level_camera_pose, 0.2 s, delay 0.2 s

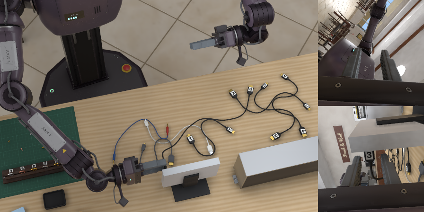R 34 1569 581, 97 1 24, -1 100 1, 32. L 139 1447 946, -97 5 -24, 10 -80 -59, 32. Camera 1686, 1 89 45, 100 -2 0
R509892395597501524499600501032 L535862486403505476510420441032

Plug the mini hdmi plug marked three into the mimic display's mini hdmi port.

R504892394597501524499600501032 L535862487
